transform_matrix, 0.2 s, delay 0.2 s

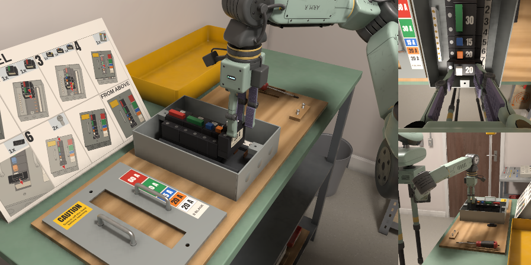R 559 1 127, 0 0 -100, -7 -100 0, 41. Base. Camera 300 608 548, 42 -71 -56, -86 -50 0
matrix: 0.998 -0.067 0.001 0.559 -0.067 -0.998 0.003 0.001 0.001 -0.003 -1.000 0.127; gripper: 0.041
base: 0.000 0.000 0.000

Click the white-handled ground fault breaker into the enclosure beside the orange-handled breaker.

matrix: 0.998 -0.067 0.001 0.560 -0.067 -0.998 0.001 0.000 0.001 -0.002 -1.000 0.104; gripper: 0.032
